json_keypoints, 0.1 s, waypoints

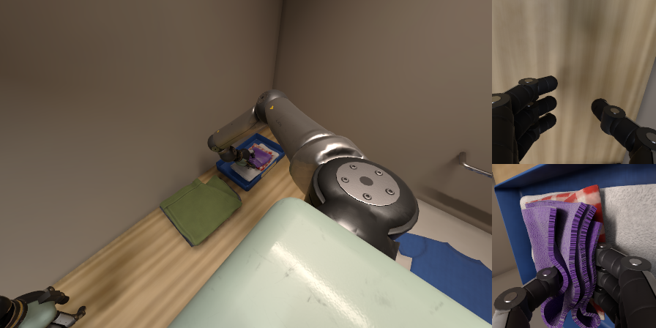R 511 -556 820, 0 -71 -71, 0 71 -71, 10, tips 0 -15 146, 23 10 147, 0 13 147, -23 10 147. L 469 263 903, 14 0 -99, 99 -1 14, 36, tips 0 28 145, 23 -26 147, 0 -26 146, -23 -26 147. Base. Head -48 48. Camera 108 -59 1495, 44 -50 -75, -74 -67 0
{"right": {"points": [511.5, -471.4, 905.0, 511.0, -567.1, 831.1, 511.1, -545.8, 809.7], "thumb": [0.0, -14.6, 145.9], "index": [23.0, 10.4, 146.6], "middle": [0.0, 13.3, 147.1], "ring": [-23.0, 10.1, 146.7]}, "left": {"points": [452.3, 262.9, 1022.0, 497.0, 262.4, 907.1, 441.0, 263.2, 899.3], "thumb": [0.0, 27.9, 144.8], "index": [23.0, -26.0, 146.7], "middle": [0.0, -26.2, 146.5], "ring": [-23.0, -26.3, 146.6]}, "base": [0.0, 0.0, 0.000], "head": [-0.838, 0.839]}

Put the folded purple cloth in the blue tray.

{"right": {"points": [510.2, -472.7, 908.9, 509.6, -577.7, 844.3, 509.8, -537.9, 804.3], "thumb": [0.0, -29.6, 143.5], "index": [23.0, 26.5, 146.5], "middle": [0.0, 28.2, 146.0], "ring": [-23.0, 26.0, 146.6]}, "left": {"points": [453.9, 262.9, 1022.2, 497.1, 262.5, 906.7, 440.9, 263.2, 899.6], "thumb": [0.0, 27.6, 144.7], "index": [23.0, -26.2, 146.7], "middle": [0.0, -27.0, 146.5], "ring": [-23.0, -27.3, 146.4]}, "base": [-0.4, 0.2, 0.000], "head": [-0.836, 0.838]}
